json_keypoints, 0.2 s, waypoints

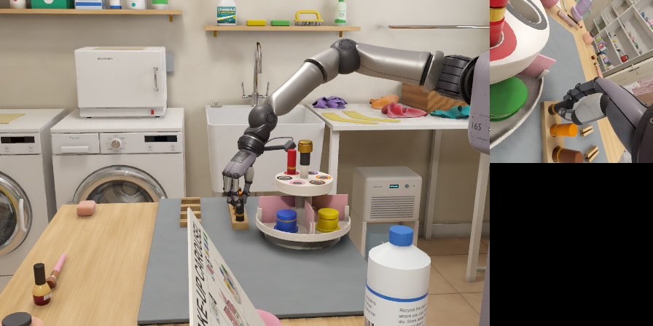R 617 -209 76, 0 0 -100, 87 50 0, 14, tips 13 26 104, 20 53 105, 5 53 106, -8 34 53. Base. Camera 1023 927 486, -33 -91 -26, -94 34 1
{"arm": {"points": [616.8, -209.5, 195.9, 602.3, -217.6, 75.8, 631.7, -200.8, 75.9], "thumb": [12.9, 26.4, 104.4], "index": [19.6, 53.3, 105.4], "middle": [5.2, 52.5, 105.7], "ring": [-8.3, 33.6, 52.5]}, "base": [0.0, 0.0, 0.000]}

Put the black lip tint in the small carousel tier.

{"arm": {"points": [616.8, -208.8, 208.5, 608.4, -213.5, 88.4, 625.7, -203.6, 88.5], "thumb": [13.6, 34.9, 101.9], "index": [19.0, 50.0, 104.5], "middle": [5.2, 47.5, 103.6], "ring": [-8.3, 33.6, 50.6]}, "base": [0.0, -0.1, 0.000]}
